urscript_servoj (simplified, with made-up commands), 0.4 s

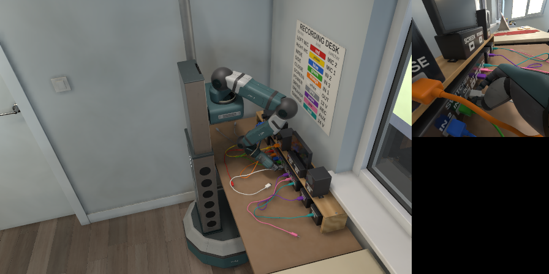R joints 45 98 128 -102 63, 298 -187 43, 75 1 -67, -1 -100 -2, 6, tips 14 33 124, 16 61 126, 6 45 62. Torso joints 773. Base. Camera -246 -1338 1219, 11 79 -60, 97 -21 -9
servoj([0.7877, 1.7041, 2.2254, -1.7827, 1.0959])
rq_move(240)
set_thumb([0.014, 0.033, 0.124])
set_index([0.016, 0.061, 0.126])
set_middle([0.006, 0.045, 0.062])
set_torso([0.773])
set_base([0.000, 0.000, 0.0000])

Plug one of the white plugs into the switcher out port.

servoj([0.7729, 1.7128, 2.2148, -1.7864, 1.1920])
rq_move(255)
set_thumb([0.021, 0.060, 0.112])
set_index([0.021, 0.033, 0.112])
set_base([0.000, 0.000, -0.0003])
